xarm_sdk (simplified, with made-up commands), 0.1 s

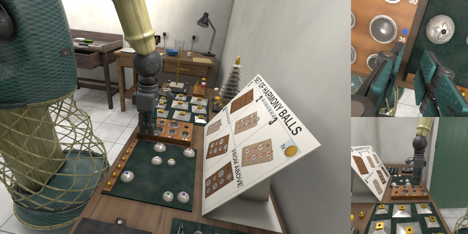R 586 -191 65, 1 0 -100, -5 -100 -1, 26. Camera 705 -696 429, -4 86 -52, 99 10 8
arm.set_servo_cartesian([586.4, -191.5, 64.8, -179.7, -0.4, -2.9])
arm.set_gripper_position(197)

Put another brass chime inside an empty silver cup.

arm.set_servo_cartesian([555.7, -232.5, 60.1, -180.0, -0.2, -3.0])
